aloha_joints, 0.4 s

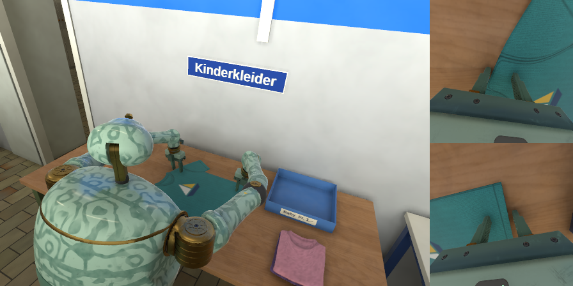R joints 95 20 -93 44 121 -92 50, 681 -208 816, 4 10 -99, 1 -99 -10, 47. L joints 100 17 -105 45 129 -85 41, 678 183 816, 4 -11 -99, -17 -98 10, 46. Torso joints 231. Base. Camera -277 -437 1665, 79 33 -51, 42 -90 6
[1.738, 0.303, -1.827, 0.785, 2.244, -1.490, 0.714, 0.41, 1.665, 0.343, -1.624, 0.760, 2.110, -1.597, 0.868, 0.42, 0.231, 0.000, 0.000, 0.000]

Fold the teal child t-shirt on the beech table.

[1.733, 0.294, -1.827, 0.777, 2.239, -1.486, 0.715, 0.42, 1.660, 0.330, -1.622, 0.746, 2.110, -1.597, 0.866, 0.42, 0.231, 0.000, 0.000, 0.000]
